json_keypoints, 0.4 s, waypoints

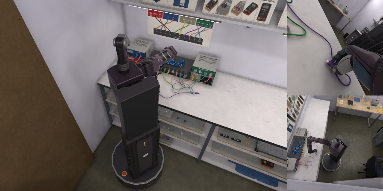R 205 -348 817, -8 -1 -100, -97 23 8, 7, tips 12 30 104, 18 50 105, 3 50 106, -10 43 102, -23 45 92. Base. Camera -767 311 2125, 58 -31 -76, -50 -87 -3
{"arm": {"points": [214.2, -347.1, 936.4, 218.0, -351.3, 815.7, 191.4, -345.1, 817.8], "thumb": [12.5, 30.2, 103.7], "index": [18.1, 50.2, 105.1], "middle": [2.7, 50.1, 105.9], "ring": [-10.3, 43.2, 102.3], "little": [-23.2, 45.3, 92.0]}, "base": [0.0, 0.0, 0.000]}

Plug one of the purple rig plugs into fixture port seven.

{"arm": {"points": [214.3, -346.6, 931.8, 212.9, -350.4, 811.5, 193.4, -345.9, 813.2], "thumb": [15.6, 51.2, 95.7], "index": [17.1, 39.2, 101.1], "middle": [3.7, 41.9, 102.7], "ring": [-10.3, 44.2, 102.3], "little": [-23.2, 46.3, 92.0]}, "base": [-0.1, 0.1, 0.000]}
